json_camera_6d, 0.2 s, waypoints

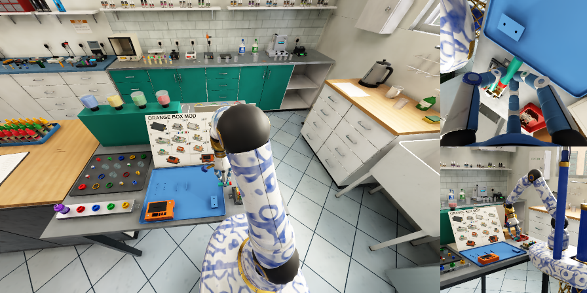R 22 166 709, 12 88 47, -5 -46 88, 8, tips 0 -22 147, 6 4 146, -6 4 146. Base. Camera 718, 0 -68 -73
{"arm": {"position": [0.022, 0.166, 0.709], "rotation": [-0.992, 0.125, 0.011, -0.049, -0.465, 0.884], "gripper": 0.008, "thumb": [0.000, -0.022, 0.147], "index": [0.006, 0.004, 0.146], "middle": [-0.006, 0.004, 0.146]}, "base": [0.000, 0.000, 0.000]}

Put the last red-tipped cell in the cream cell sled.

{"arm": {"position": [0.083, 0.167, 0.712], "rotation": [-0.989, 0.144, 0.030, -0.028, -0.385, 0.923], "gripper": 0.000, "thumb": [0.000, -0.010, 0.142], "index": [-0.006, -0.003, 0.138], "middle": [0.006, -0.004, 0.138]}, "base": [0.000, 0.000, 0.000]}
